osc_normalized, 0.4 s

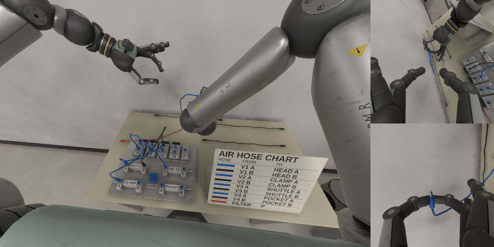R 636 -13 1176, 96 7 -26, -27 24 -93, 5, tips 0 -13 128, 23 78 145, 0 9 130, -23 78 145. L 561 158 1322, 21 -76 -62, -74 29 -61, 29, tips 0 24 145, 23 -103 129, 0 -22 147, -23 -101 130. Base. Head 6 49. Camera 141 10 1553, 64 6 -76, 10 -99 0

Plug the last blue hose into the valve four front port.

[-0.022, 0.001, 0.005, 0.000, 0.000, 0.000, 1.00, 0.000, 0.000, 0.000, 0.000, 0.000, 0.000, 0.000, 0.000, 0.000, 0.000, 0.000, 0.000, -0.018, -0.001, 0.007, 0.000, -0.005, 0.000, 0.54, 0.000, 0.000, 0.000, 0.000, 0.000, 0.000, 0.000, 0.000, 0.000, 0.000, 0.000, 0.000, -0.523, 0.034, 0.001, 0.000, 0.000]
